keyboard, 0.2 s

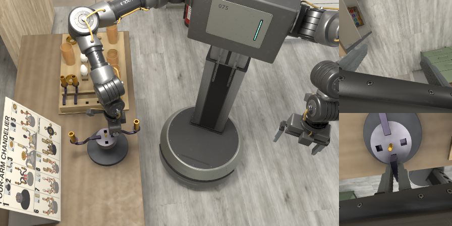R -140 1232 674, -1 100 -1, -19 1 98, 11. L 447 924 479, 0 100 0, 94 0 -34, 110. Base. Camera 1369, 5 85 53, 100 -6 0

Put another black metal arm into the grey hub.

R> f3 x11
